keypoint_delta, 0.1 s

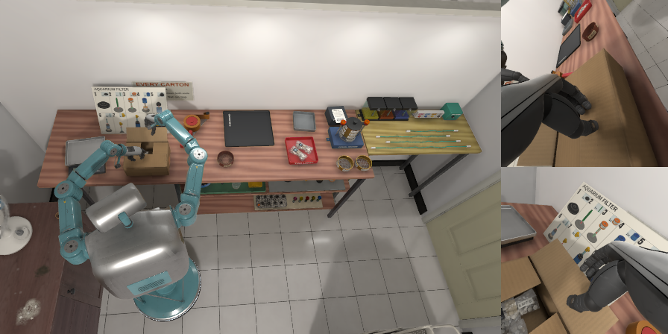R -435 1550 1090, -25 96 -16, -55 0 84, 51, tips 15 14 124, 21 80 126, 4 80 125. L -492 1614 929, -6 99 12, -87 1 -49, 24, tips 15 -28 125, 21 -67 125, 4 -67 126. Base. Camera 1734, 8 87 49, 100 -10 0

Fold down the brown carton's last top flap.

R512503516478493487491497505t500499500i500501500m499500500 L500509501495500497503501502t500501500i500494501m500500500 B500500500
